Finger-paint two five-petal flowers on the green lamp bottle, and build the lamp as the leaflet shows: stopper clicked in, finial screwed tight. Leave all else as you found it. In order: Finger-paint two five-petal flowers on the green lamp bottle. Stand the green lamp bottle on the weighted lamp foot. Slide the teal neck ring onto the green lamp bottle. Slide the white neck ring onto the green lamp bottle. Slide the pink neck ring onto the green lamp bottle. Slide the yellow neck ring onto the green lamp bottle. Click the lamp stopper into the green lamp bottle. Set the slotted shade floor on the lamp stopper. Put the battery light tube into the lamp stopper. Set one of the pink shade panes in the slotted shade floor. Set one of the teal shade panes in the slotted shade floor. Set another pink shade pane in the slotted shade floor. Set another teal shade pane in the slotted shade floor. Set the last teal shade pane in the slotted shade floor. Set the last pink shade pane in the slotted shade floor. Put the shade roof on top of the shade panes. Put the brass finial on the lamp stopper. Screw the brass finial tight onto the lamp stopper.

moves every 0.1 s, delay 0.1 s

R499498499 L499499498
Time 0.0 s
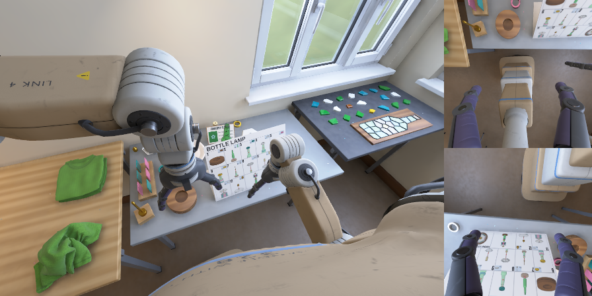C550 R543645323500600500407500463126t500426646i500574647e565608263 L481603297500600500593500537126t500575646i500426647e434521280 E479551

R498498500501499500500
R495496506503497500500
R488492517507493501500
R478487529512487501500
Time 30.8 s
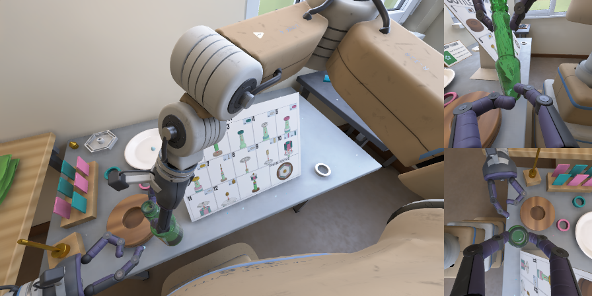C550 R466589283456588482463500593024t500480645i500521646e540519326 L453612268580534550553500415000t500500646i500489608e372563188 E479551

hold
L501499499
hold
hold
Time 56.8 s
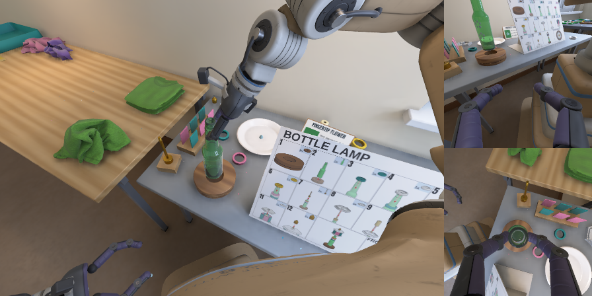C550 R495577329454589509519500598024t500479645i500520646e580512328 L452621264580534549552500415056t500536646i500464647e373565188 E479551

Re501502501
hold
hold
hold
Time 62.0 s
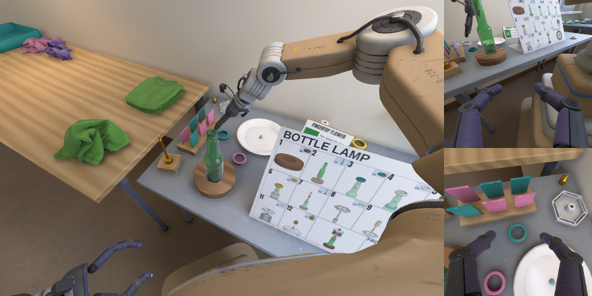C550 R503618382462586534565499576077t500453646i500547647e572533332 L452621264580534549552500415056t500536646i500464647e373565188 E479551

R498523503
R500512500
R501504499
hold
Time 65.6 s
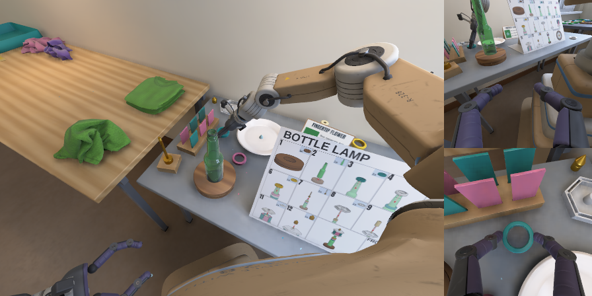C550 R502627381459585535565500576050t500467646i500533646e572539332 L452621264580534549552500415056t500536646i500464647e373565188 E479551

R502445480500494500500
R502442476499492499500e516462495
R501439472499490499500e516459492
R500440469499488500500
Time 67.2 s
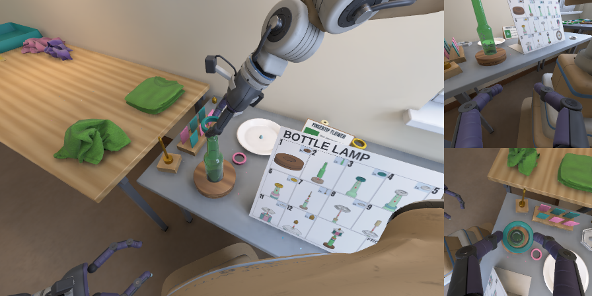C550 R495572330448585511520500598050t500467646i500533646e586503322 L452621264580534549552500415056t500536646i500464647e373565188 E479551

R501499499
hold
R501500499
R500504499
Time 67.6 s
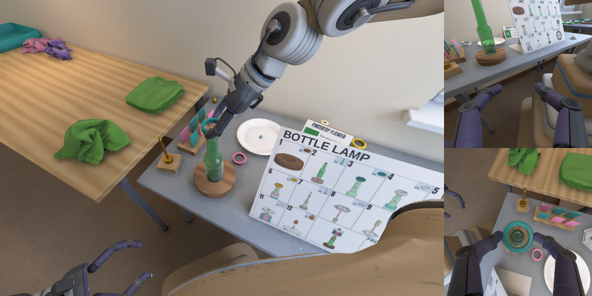C550 R495572330448585511520500598050t500467646i500533646e586503322 L452621264580534549552500415056t500536646i500464647e373565189 E479551

R500509498500500501500
R500512498
R501513499
R501518499
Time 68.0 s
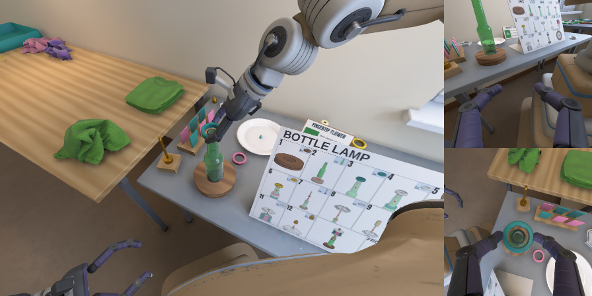C550 R495577330447584510520500598050t500467646i500533646e585506324 L452621264580534549552500415056t500536646i500464647e373565188 E479551

R501525500
R501531500
R501533499e494518508
R501529499
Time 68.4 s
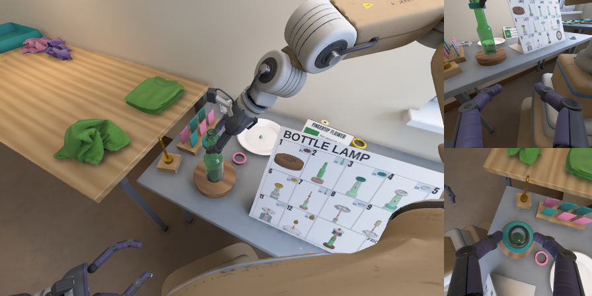C550 R495589330447584510520500598050t500467646i500533646e584512326 L452621264580534549552500415056t500536646i500464647e373565188 E479551

R501523499
R501518499
R501512499
R501505499
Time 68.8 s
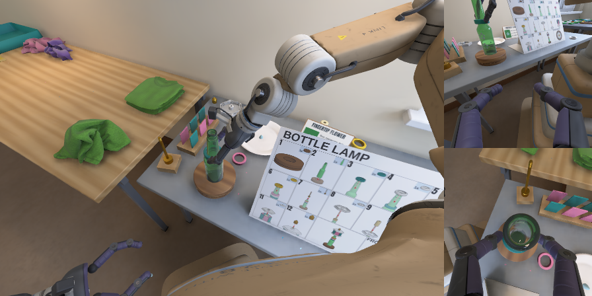C550 R495599330447584510520500598050t500467646i500533646e583518329 L452621264580534549552500415056t500536646i500464647e373565188 E479551

hold
hold
hold
Rt500507499i500489498
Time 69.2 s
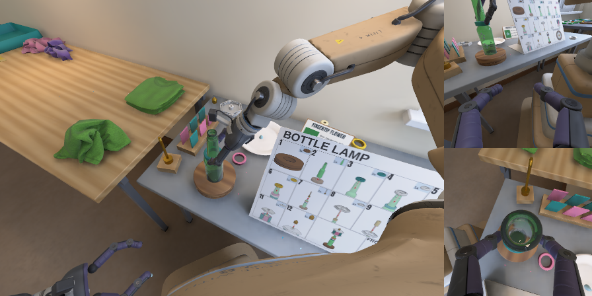C550 R495600330447584511520500598050t500467646i500533646e583519329 L452621264580534549552500415056t500536646i500464647e373565189 E479551

Rt500499500i500499500
Rt500498500i500502500
Rt500496500i500504500
Rt500491500i500509500
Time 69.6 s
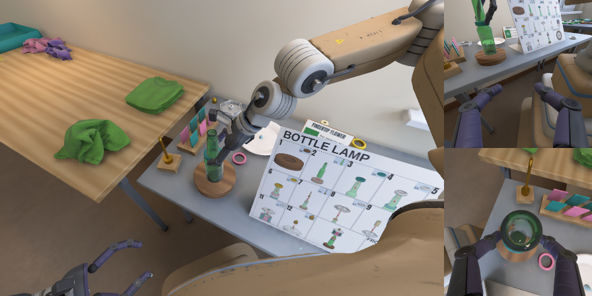C550 R495600330447584510520500598055t500464646i500536646e583519329 L452621264580534549552500415056t500536646i500464647e373565189 E479551

Ri500509500
Ri500506500
Rt500498500i500502500
hold
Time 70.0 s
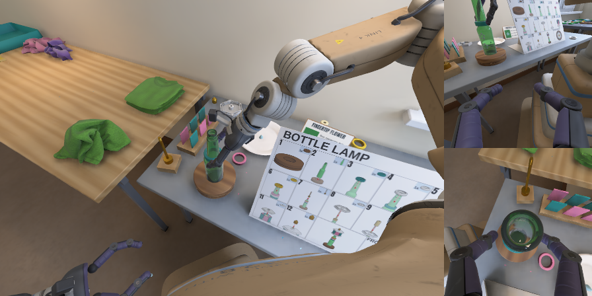C550 R495600330447584510520500598070t500456646i500543646e583519329 L452621264580534549552500415056t500536646i500464647e373565189 E479551

hold
R506490498
R512480497t500496500i500504500
R515473496
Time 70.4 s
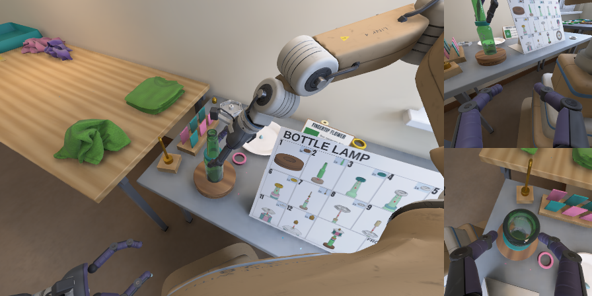C550 R497596329447584511520500598071t500455646i500543646e586517328 L452621264580534549552500415056t500536646i500464647e373565188 E479551

R514467497t500497500
R508458498
R503450499e507470485
R501450499
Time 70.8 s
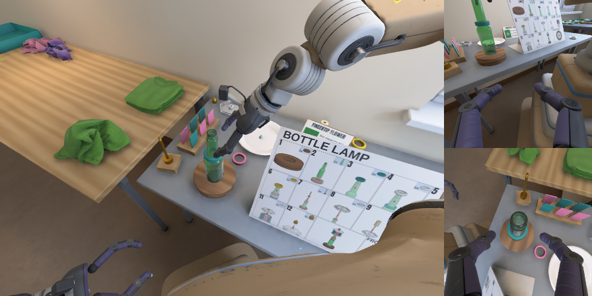C550 R501579328447584511520500598077t500453646i500547646e592507322 L452621264580534549552500415056t500536646i500464647e372565188 E479551

R500454499
R500464499
R500476499
R501487499
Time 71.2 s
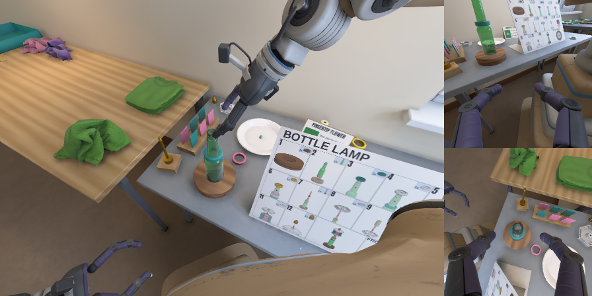C550 R501564328447584511520500598077t500453646i500547646e593501318 L452621264580534549552500415056t500536646i500464647e372565189 E479551

hold
hold
hold
hold
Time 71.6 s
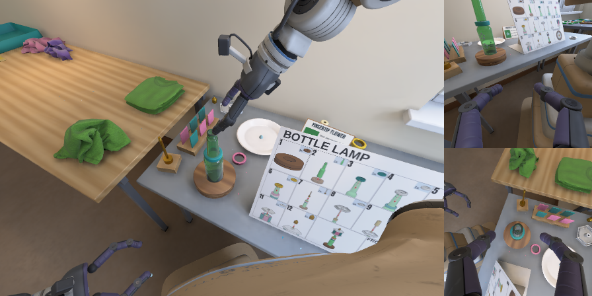C550 R501562328447584510520500598077t500453646i500547646e593499318 L452621264580534549552500415056t500536646i500464647e372565189 E479551

hold
R500499499
hold
hold
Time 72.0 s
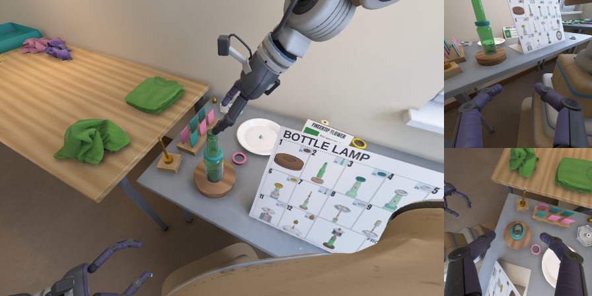C550 R501562328447584510520500598077t500453646i500547646e593499318 L452621264580534549552500415056t500536646i500464647e372565189 E479551

hold
B499499498
B495498490
B489496479
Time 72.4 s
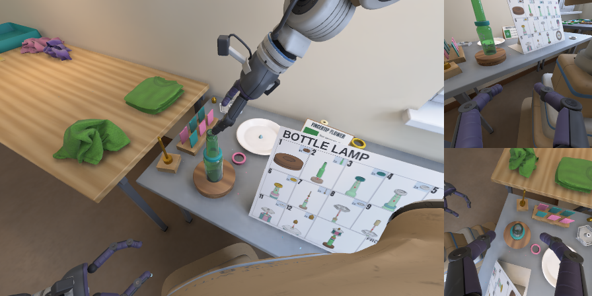C550 R501562328447584510520500598077t500453646i500547646e592499318 L452621264580534549552500415056t500536646i500464647e373565188 E479551

B483493469
B478490458
B473489449
B469488441
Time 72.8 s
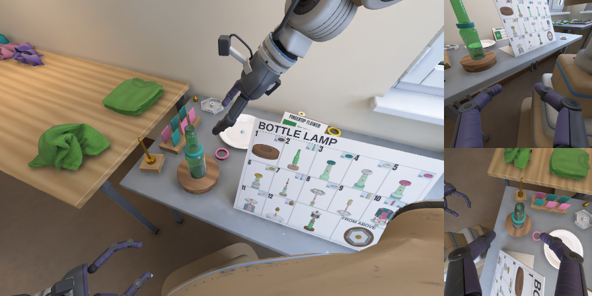C550 R501562328447584510520500598077t500453646i500547646e590499320 L453621264580534549552500415056t500536646i500464647e372565187 E479551

B465486434
B461485427
B458484423
B458484422
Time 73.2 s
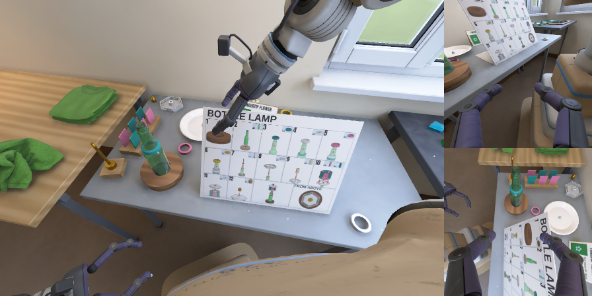C550 R501562328447584510520500598077t500453646i500547646e589499321 L452621264580534549552500415056t500536646i500464647e372565186 E479551

B457484420
B458485422
B458484422
B461485427
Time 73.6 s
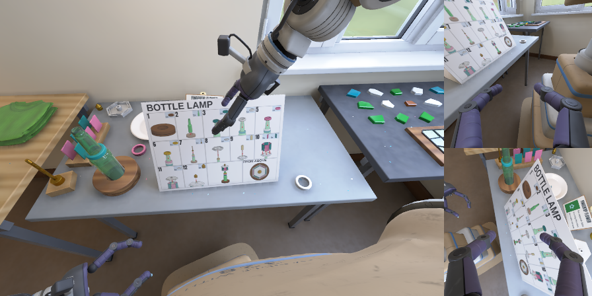C550 R501562328447584510520500598077t500453646i500547646e593499318 L452621264580534549552500415056t500536646i500464647e372565189 E479551

B464486432
B468488440
B472489447
B477491457
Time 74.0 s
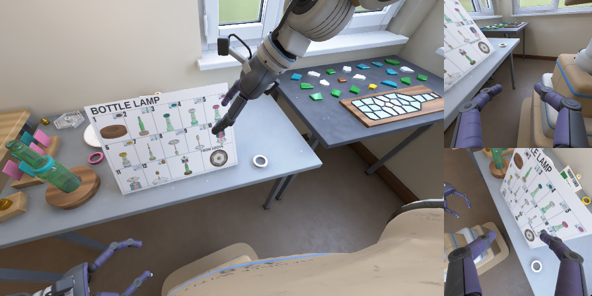C550 R501562329447584510520500598077t500453646i500547646e592500318 L452621265580534549552500415056t500536646i500464647e372565189 E479551

B482492466
B488494477
B494497488
hold
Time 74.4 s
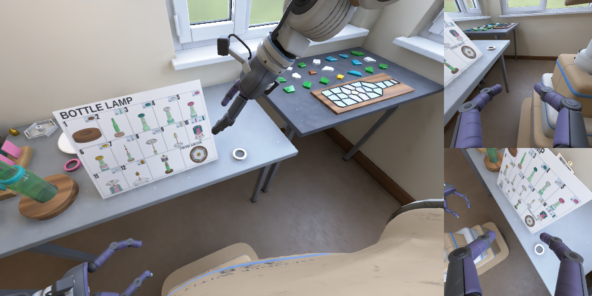C550 R501562329447584510520500598077t500453646i500547646e592500318 L452621265580534549552500415056t500536646i500464647e372565189 E479551

hold
hold
hold
hold
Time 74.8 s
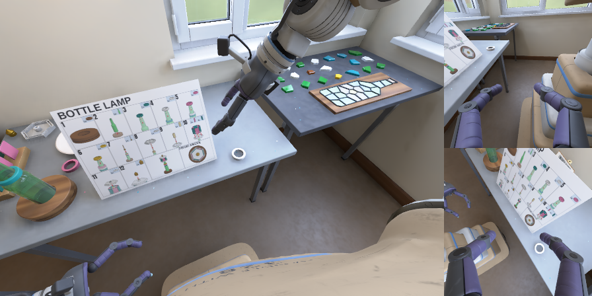C550 R501562328447584510520500598077t500453646i500547646e593499318 L452621264580534549552500415056t500536646i500464647e373565189 E479551

hold
hold
E510496
E535488
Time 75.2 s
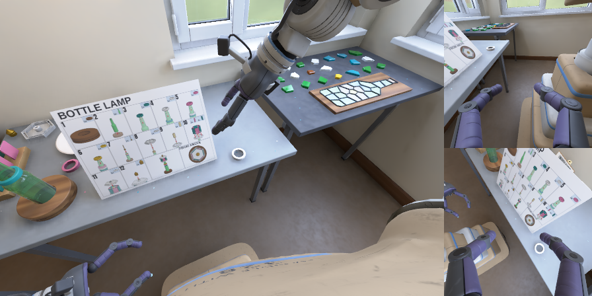C550 R501562328447584511520500598077t500453646i500547646e593499317 L453621265580534549552500414056t500536646i500464647e372565189 E479551

E567476
E593467
E602464
E590469
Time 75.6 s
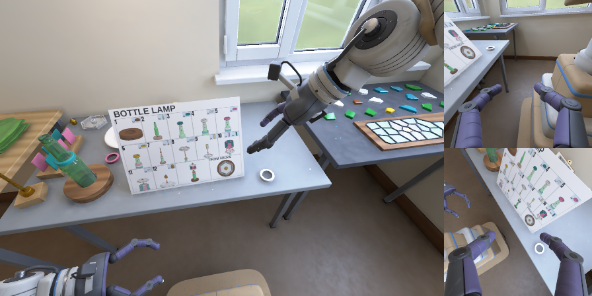C544 R527564323452584525546500589077t500453646i500547646e613501288 L463623275591534525527500404056t500536646i500464647e365567225 E495545

E560479
hold
hold
hold
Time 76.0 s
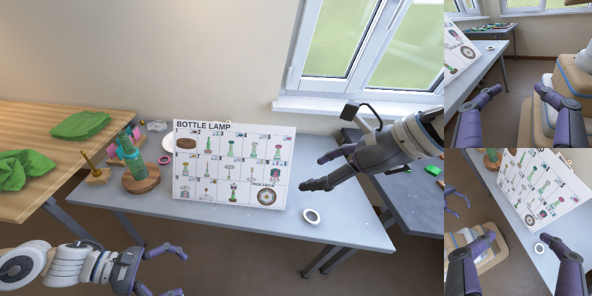C539 R550566312460584536568500574077t500453646i500547646e623503256 L476625283594534501501500400056t500536646i500464647e368569259 E510540

hold
hold
hold
R505509501500502500500
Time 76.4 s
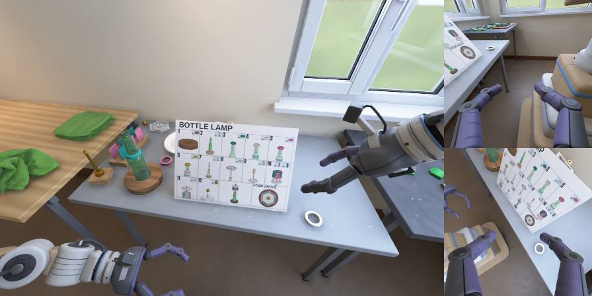C539 R551566312460584536568500574077t500453646i500547646e623503255 L476625283594534500500500400056t500536646i500464647e368569260 E510540

R511520504500506500500
R517532507500510500500
R522540509500514500500
R525547510500519500500
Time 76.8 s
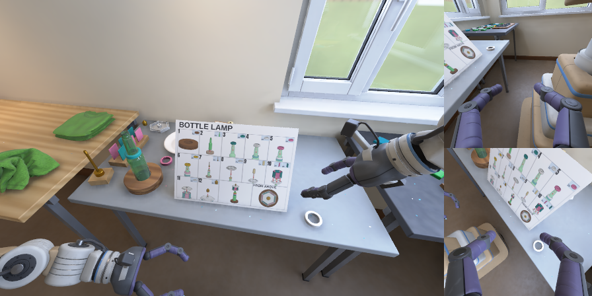C539 R556577315465585540575500566078t500453646i500547646e625507257 L476625283594534500500500400056t500536646i500464647e368569260 E510540

R526550511500522500500e503524512
R527552512501523499500e501526514
R527552512501523499500e498528516
R527552512500522500500e497529515
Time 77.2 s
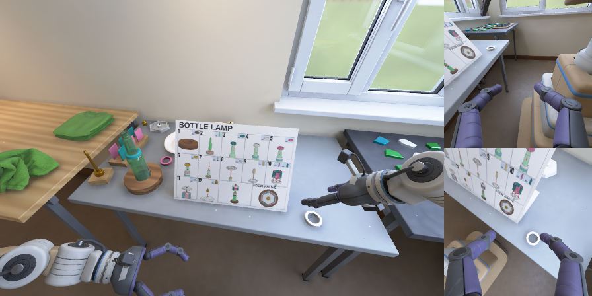C539 R567599321479585549592500539078t500453646i500547646e627518261 L476625283594534500500500400056t500536646i500464647e368569260 E510540

R526551512500520500500
R523547510501516499500
R518539508501511499500
R511531504501507500500
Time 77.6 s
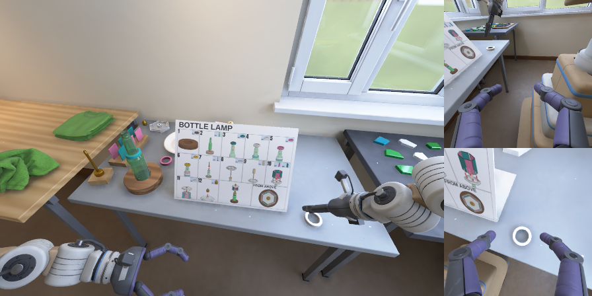C539 R578620326493585552599500514078t500453646i500547646e626531267 L476625283594534500500500400056t500536646i500464647e368569259 E510540

R505521501
R501511500
hold
hold
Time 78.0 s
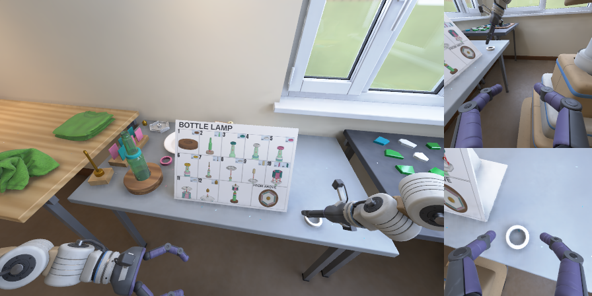C539 R580629327495585553600500510078t500453646i500547646e625538268 L476625283594534500500500400056t500536646i500464647e368569259 E510540

R500498499
hold
hold
R500506499
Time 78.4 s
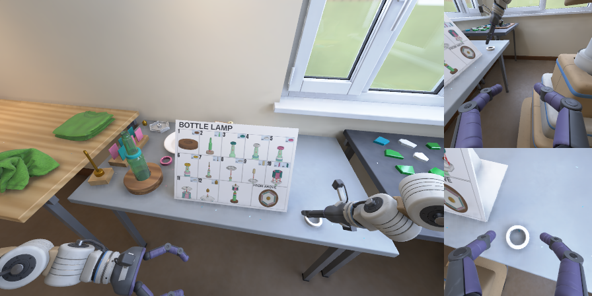C539 R580629327495585553600500510078t500453646i500547646e625538268 L476625283594534500500500400056t500536646i500464647e368569260 E510540

R500513499
R500517499
R500519499
R500517499
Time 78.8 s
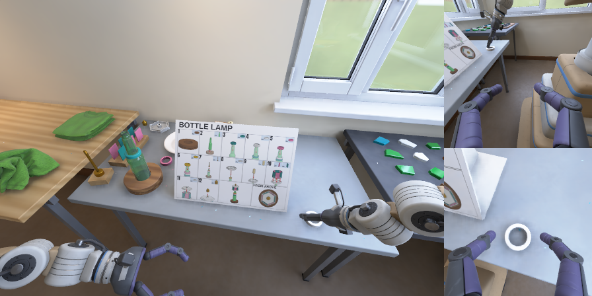C539 R580636327495585553600500510078t500453646i500547646e625543269 L476625283594534500500500400056t500536646i500464647e368569260 E510540

R501512499
hold
R500500499
hold
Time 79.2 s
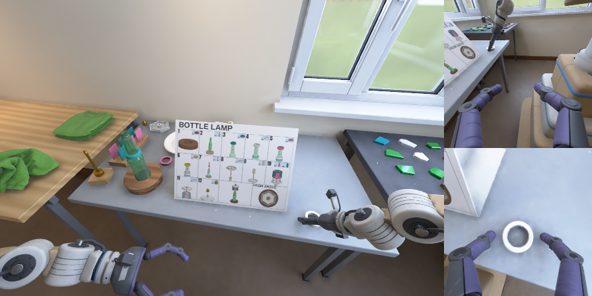C539 R580639327495585553600500510078t500453646i500547646e624546269 L476625283594534500500500400056t500536646i500464647e368569260 E510540

R500499499t500506500i500495500
hold
Ri500495500
Rt500505500i500495500
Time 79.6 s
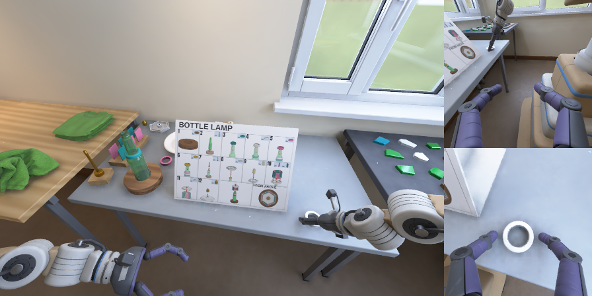C539 R580639327495585553600500510068t500458646i500543646e624546269 L476625283594534500500500400056t500536646i500464647e368569260 E510540

Rt500504500i500495500
Rt500505500i500495500
Rt500505500i500495500
Rt500505500i500495500
